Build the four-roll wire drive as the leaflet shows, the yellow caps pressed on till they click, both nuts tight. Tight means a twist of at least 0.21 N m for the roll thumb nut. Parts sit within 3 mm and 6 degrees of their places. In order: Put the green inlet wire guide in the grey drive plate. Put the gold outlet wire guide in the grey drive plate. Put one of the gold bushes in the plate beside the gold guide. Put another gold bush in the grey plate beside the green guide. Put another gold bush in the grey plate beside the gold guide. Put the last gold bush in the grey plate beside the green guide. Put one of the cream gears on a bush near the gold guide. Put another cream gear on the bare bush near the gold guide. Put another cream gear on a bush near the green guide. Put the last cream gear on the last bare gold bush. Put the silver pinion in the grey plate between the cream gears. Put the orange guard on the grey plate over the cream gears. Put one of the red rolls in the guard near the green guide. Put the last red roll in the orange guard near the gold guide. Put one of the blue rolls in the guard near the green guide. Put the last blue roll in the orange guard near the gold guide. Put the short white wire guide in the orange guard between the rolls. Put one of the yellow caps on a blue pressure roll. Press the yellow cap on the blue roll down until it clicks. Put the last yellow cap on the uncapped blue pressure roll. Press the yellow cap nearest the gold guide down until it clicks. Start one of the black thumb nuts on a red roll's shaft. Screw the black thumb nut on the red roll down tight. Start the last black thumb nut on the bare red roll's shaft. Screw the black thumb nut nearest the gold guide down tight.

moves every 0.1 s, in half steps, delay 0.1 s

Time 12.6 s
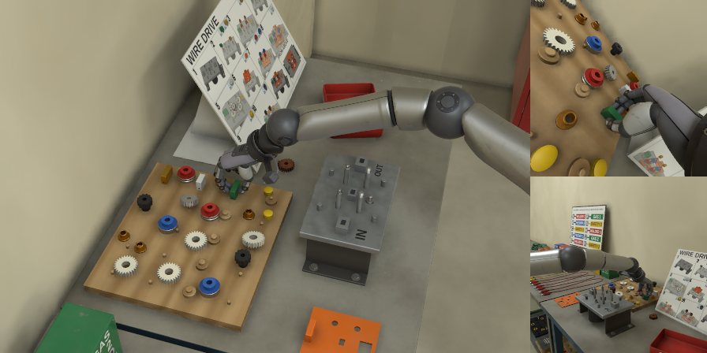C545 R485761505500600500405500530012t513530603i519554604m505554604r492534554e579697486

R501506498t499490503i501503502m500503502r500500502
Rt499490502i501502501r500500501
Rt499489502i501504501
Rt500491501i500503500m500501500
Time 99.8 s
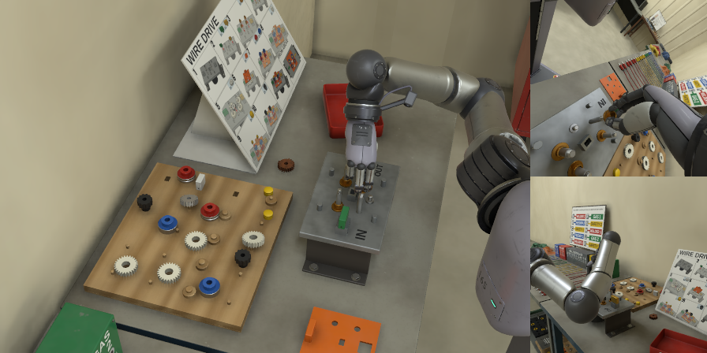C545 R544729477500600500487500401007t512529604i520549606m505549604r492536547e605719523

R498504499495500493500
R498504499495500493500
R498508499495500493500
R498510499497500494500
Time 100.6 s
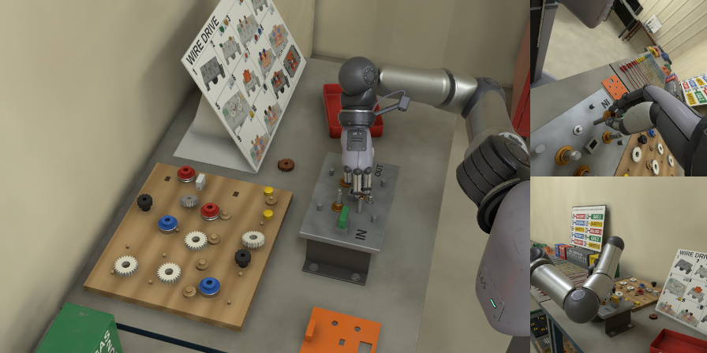C545 R544732477507600496487497401007t512529604i520549606m505549604r492536547e605719523

R499508497
R499506497
hold
hold
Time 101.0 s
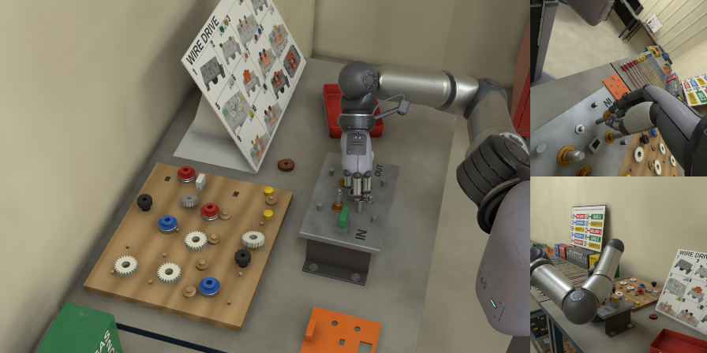C545 R544735477507600496487497401007t512529604i520549605m505549604r492536547e606719522

hold
R499512497
R499526497
R500538500
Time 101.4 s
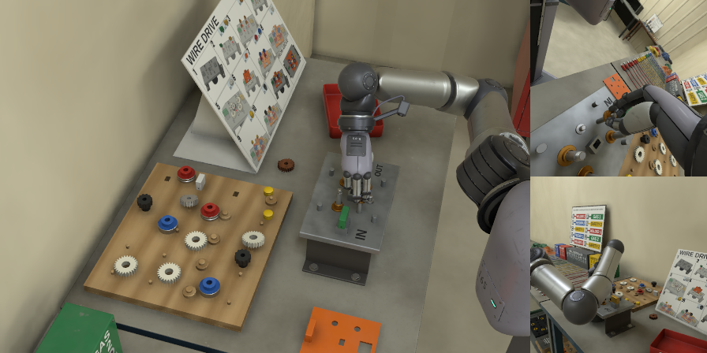C545 R544736477507600496487497401007t512529604i520549605m505549604r492536547e606719522

R500542500
R500536500
R499526497t500507498i499495498m500498500
R499514497t500502499i500498499m500499500
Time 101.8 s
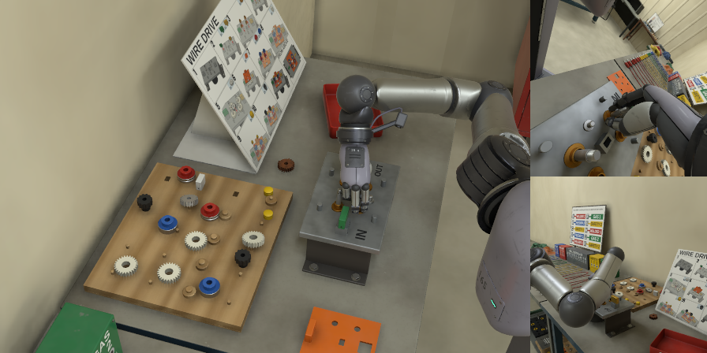C545 R544743477507600496487497401008t512529604i520549605m505549604r492536547e609720522

Rt500499500i500501500m500501500
Rt501498500i500502500m500502499
Rt501497500i500504500m500504500
Rt500497500i500504500m500504500
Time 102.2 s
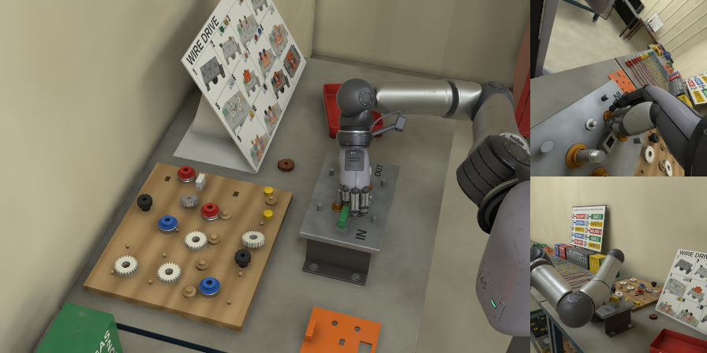C545 R544744477506600496487497401011t512527605i520551605m505550604r492536547e609720521

Rt500497500i500504500
Ri500502500r500499504
Rm500501501r500498506
Rr500498506
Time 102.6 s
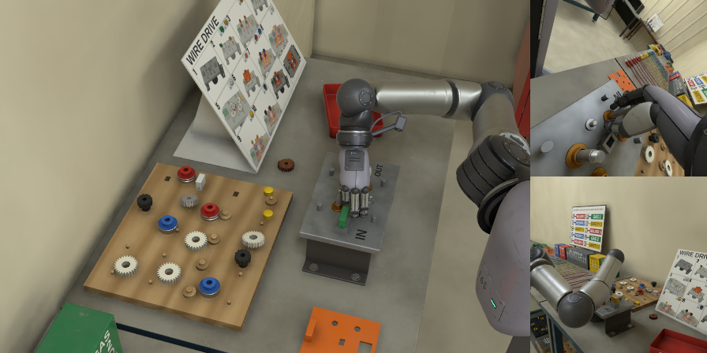C545 R544744477507600496487497401018t512524605i520555605m505554604r492535548e609720521

Rr500499505
hold
Rr500500502
hold
R499496497r500500501
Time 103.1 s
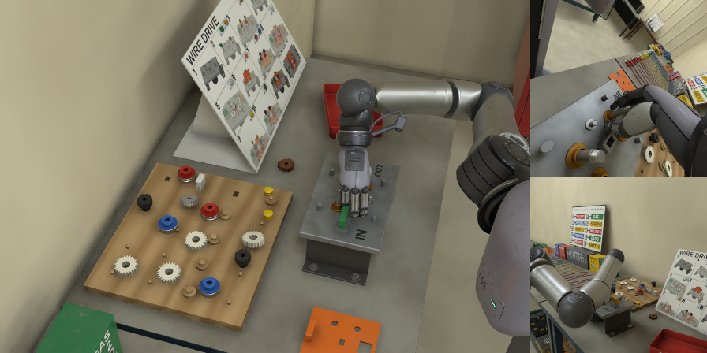C545 R544744477507600496487497401018t512524605i520555605m505554605r492534555e609720521

R499478497
R499454497
R498428499
R496414498t500496500i500504500m501504500
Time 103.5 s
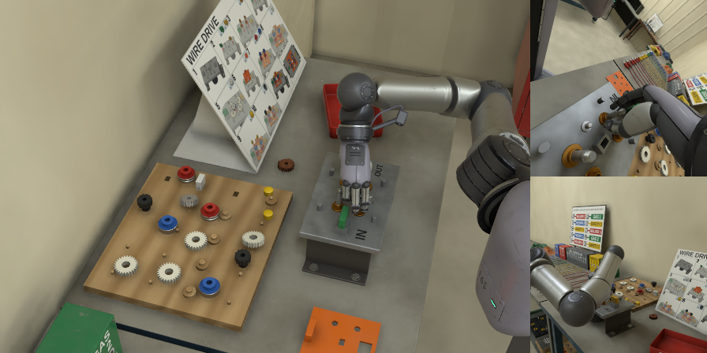C545 R544739477506600496487497401018t512524605i520555605m505554605r492534555e608720522

R480424496t500488500i500512500m501513500
R459446496500502500500t500484500i500516500m500516500
R429474493502504501500
R405494492502506501500t500493500
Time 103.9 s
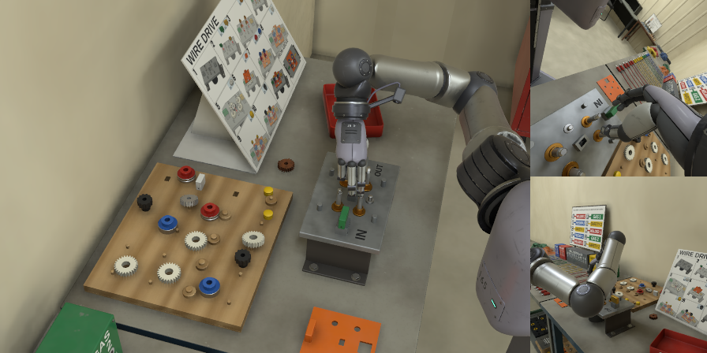C545 R539727477506600496487497401043t512512605i520567606m505567605r492534555e601716524

R385510490504508502500i500502500
R376518490503508504500
R373524491503508504500
R373528491502508505500
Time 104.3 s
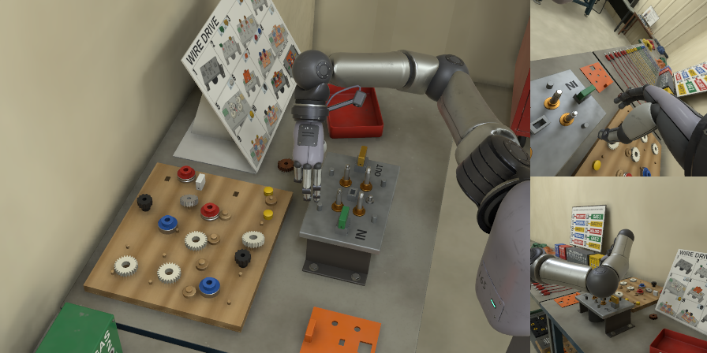C545 R519729476505600497483498402051t512507605i520571605m505571605r492534555e586707525

R374534489502508505500
R376540490503508506500
R378546491504508505500
R379550492504508505500
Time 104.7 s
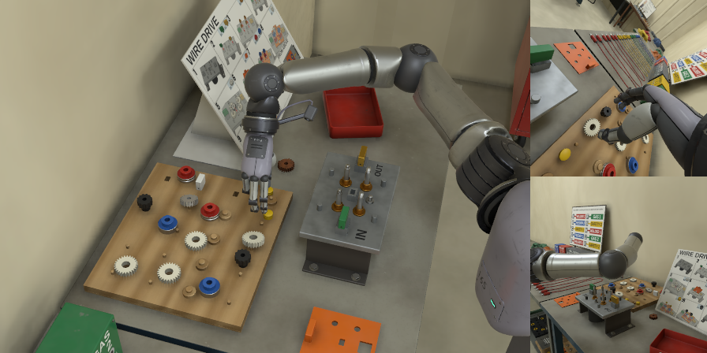C545 R497735474504600498478499402051t512507605i520571605m505571605r492534555e569699521

R382554491503508504500e406492447
R387556491502508505500e409504442
R402562492502506505500e422510442
R421564494502506505500e433516448
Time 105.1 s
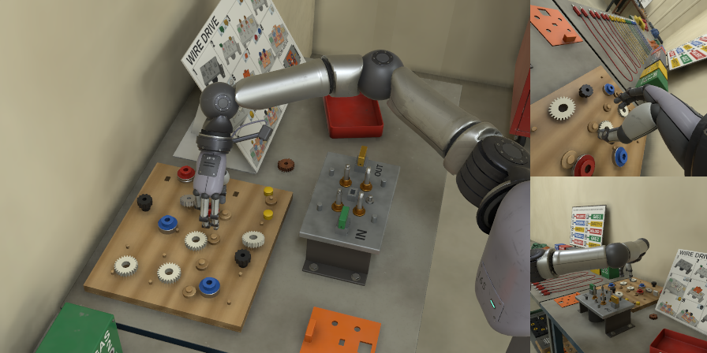C545 R478743473503600499474500403051t512507605i520571605m505571605r492534555e552696512

R450560496
R476554498
R493534501
R502516501
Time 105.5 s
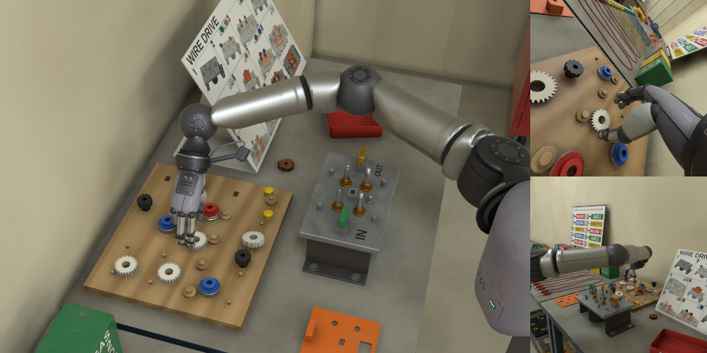C545 R467755472501600499472500404051t512507605i520571605m505571605r492534555e543699505

R503502499
hold
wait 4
R503496499
hold
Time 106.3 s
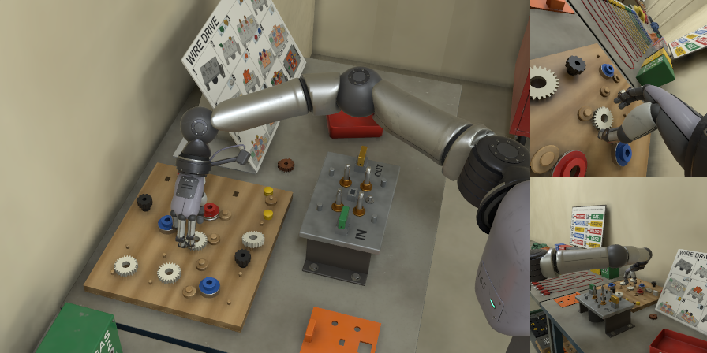C545 R467756472500600499472500404051t512507605i520571605m505571605r492534555e543699505

hold
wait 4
R503512499t500502500m500499500
R503526499t501507500i500497500m500497500r500500499
R503532499t500501500i500499500m500499500r500500501
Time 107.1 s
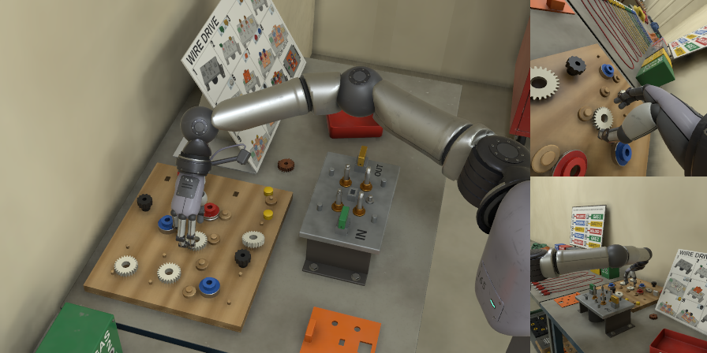C545 R467756472500600499472500404051t512507605i520571605m505571605r492534555e543699505

R501528498502500501500t500506500i500496500m500496500r500500499
R501516498t500499500i500498500m500499500r500500501
hold
hold
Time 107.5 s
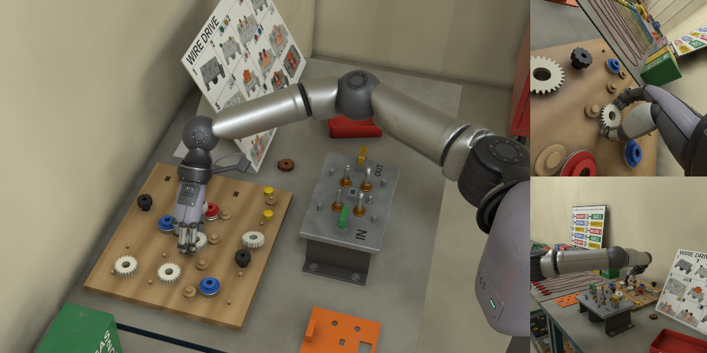C545 R467761473500600500472500404043t513512605i520568605m505568605r492534555e542701504

Rt500504500i500496500m500496500
Ri500495500m500495500
Ri500495500m500495500
Rt500504500i500496500m500496500
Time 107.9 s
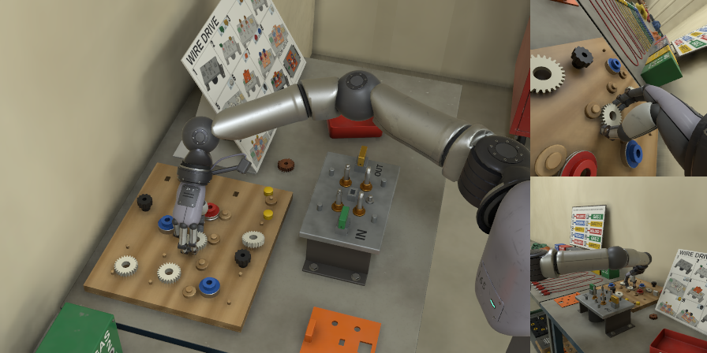C545 R467762472500600500472500404037t513514605i520564606m505564605r492534556e542701504

Rt500505499m500498499r500500499
Rt501510498i499495499m500496499r500500497
Rt501515497i499493499m500494498
Rt501513497i499493498
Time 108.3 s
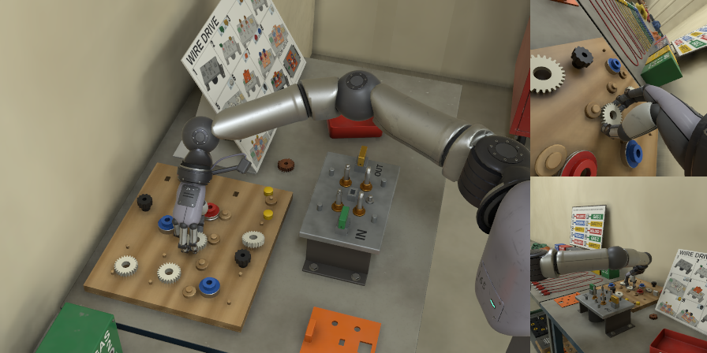C545 R467762473500600500472500404033t513517604i520562606m505562605r492534554e542701504

Rt501514497i499491498m500493498r500500498
Rr500500498
Rr500500498
Rr500500498
R503494499
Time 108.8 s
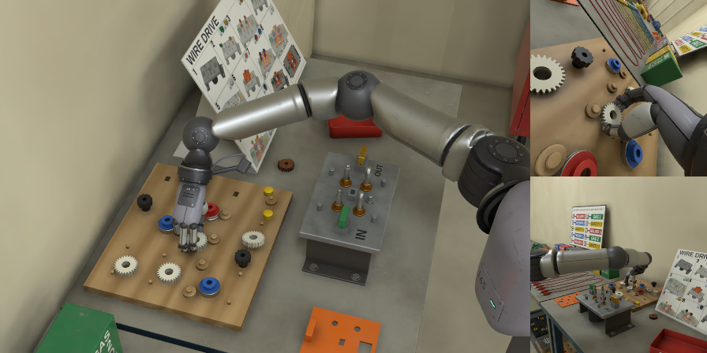C545 R467762473500600500472500404032t513517604i520562605m505561605r492534551e542701504

R503474499r500500498
R507448499
R521422502r500501498
R544408508
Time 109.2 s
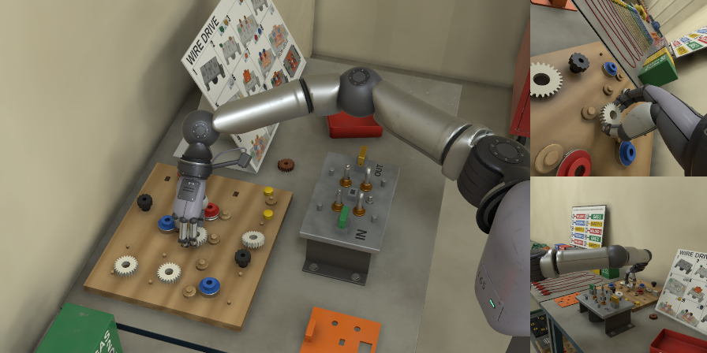C545 R468756473500600500472500404032t513517604i520562605m505561605r492534549e543700505

R573412517
R599426524
R615440528t500514497r500501499
R621446529
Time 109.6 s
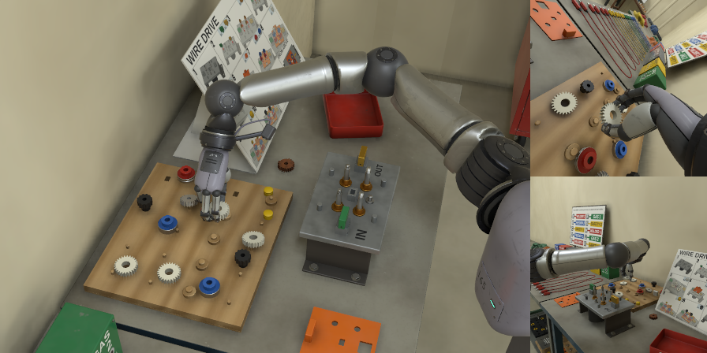C545 R481742476499600500472500404032t513517604i520562605m505561605r492535548e554695514

R624450528
R625454529
R627460530
R629466531
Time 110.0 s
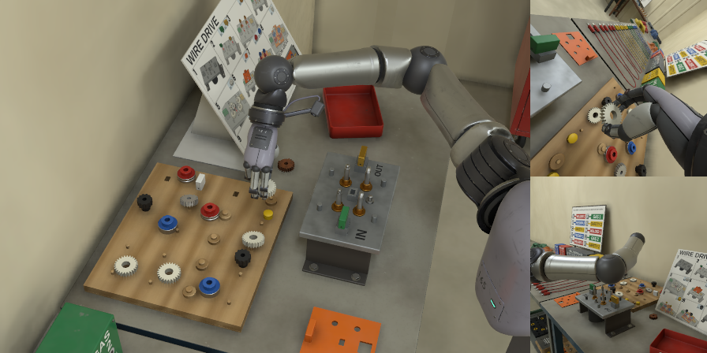C545 R503733481499600500472500404032t512517604i520562605m505561605r492536547e574701523

R629470531e601558507
R629476531
R631482532
R629486531
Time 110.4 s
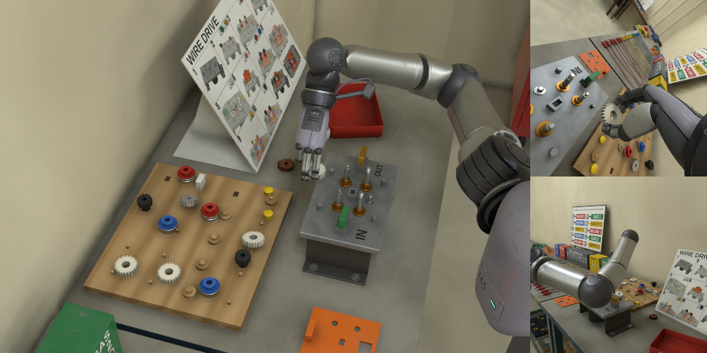C545 R525728487499600500472500404032t512517604i520562605m505561605r492536547e593712525

R616490529
R599496524
R569506515
R541514508e543512484
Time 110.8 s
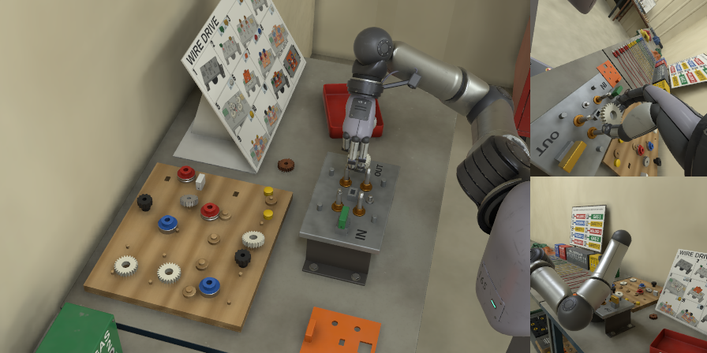C545 R545727492499600500471500404032t512517604i520562605m505561605r492536547e609722521

R519514503e525500491
hold
hold
hold
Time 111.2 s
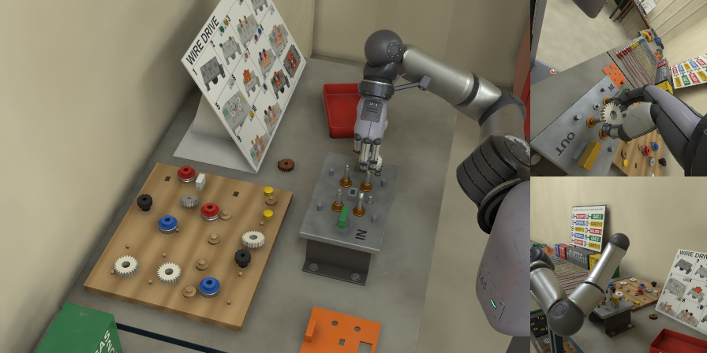C545 R549729493500600500472500404032t512517604i520562605m505561605r492536547e615724519

Rt502514497
hold
hold
R496500498
hold
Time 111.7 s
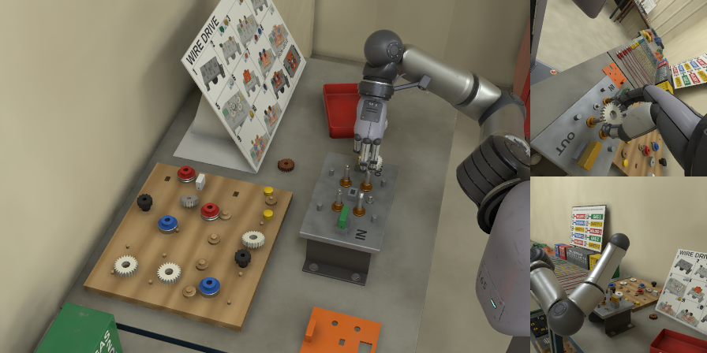C545 R549729493500600500472500404032t513517604i520562605m505561605r492536547e615724519

hold
hold
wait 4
R499512497496500498500
R500528500494500499500
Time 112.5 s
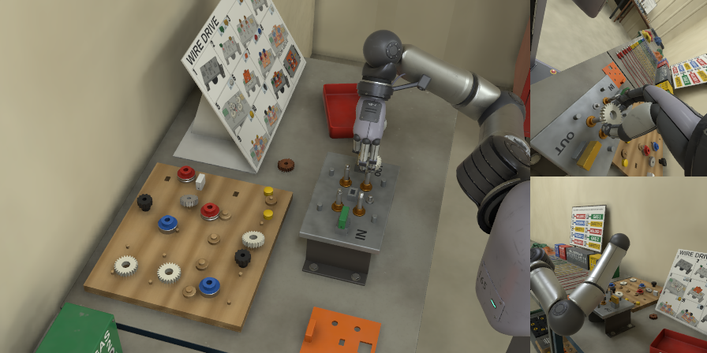C545 R549729493500600500472500404032t513517604i520562605m505561605r492536547e615724519

R502546501488500501500
R501552503486500504500
R501550503486500504500
R499540502489500503500
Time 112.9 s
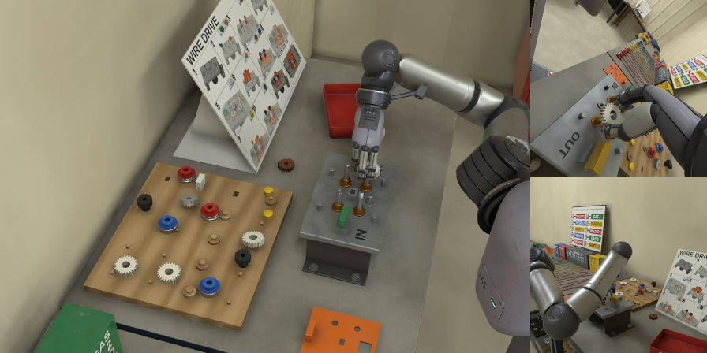C545 R549736493500600494472494404032t513517604i520562605m505561605r492536547e618726516

R500526500
R498514499496500503500
R499506497
R498502495500500500500
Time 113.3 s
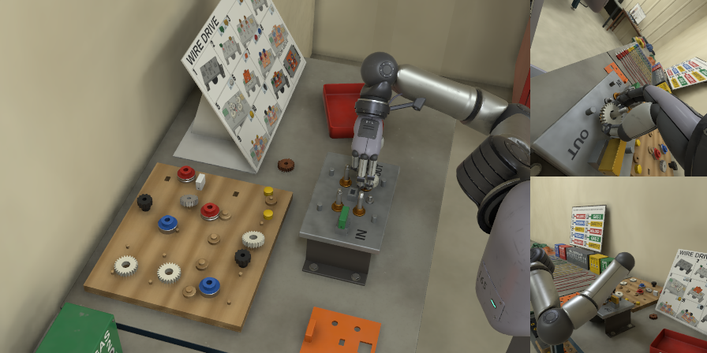C545 R549742494498599489472489405032t513517604i520562605m505561605r492536547e621728514

R498502492504500497500
R498502492508500498500
R498500492514500496500
R498500492516500495500
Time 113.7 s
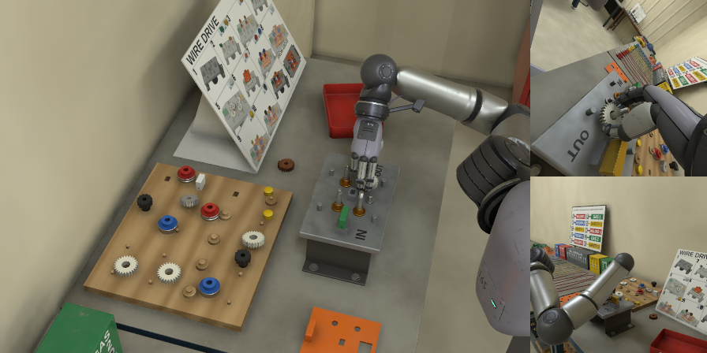C545 R549742493498600490472490404032t513517604i520561605m505561605r492536547e621728514

R498500495514500496500
R499502497508500498500
hold
R498500499503500499500
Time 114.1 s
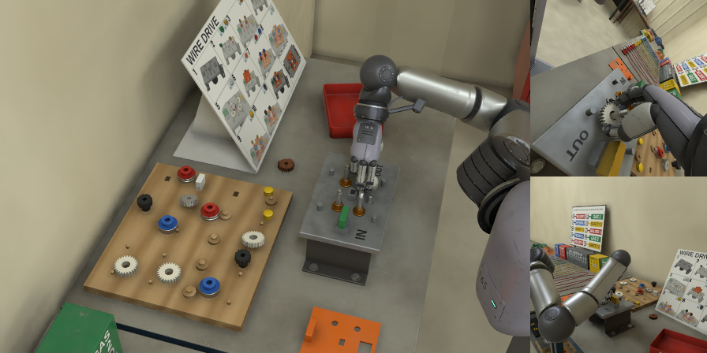C545 R549743493500600498472499404032t513516604i520561605m505560604r492536547e620726516

R498500499
hold
hold
R498506499
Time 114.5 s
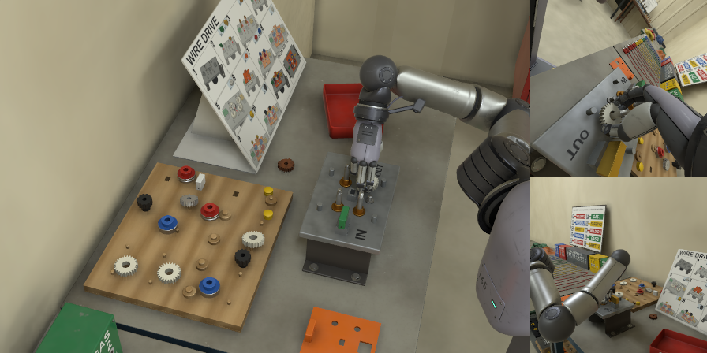C545 R549743493501600499472500404032t513517604i520561605m505560604r492536547e620726516

R498512499t501511498i500495499m500496500
Rt500504500i500498500m500499500
R498506499t500499500i500501500m500501500
Rt500498500i500502500m500502499
